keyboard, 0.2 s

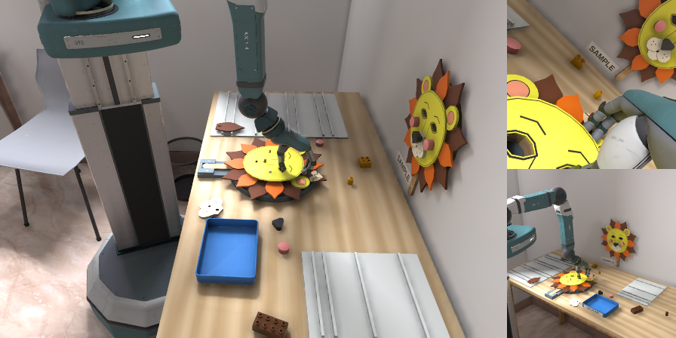R 120 650 819, 4 100 -4, 99 -4 -14, 45, tips 15 14 124, 24 75 125, 6 71 125. Base. Camera 695, 0 62 78, 100 0 0

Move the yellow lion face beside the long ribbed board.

> x15
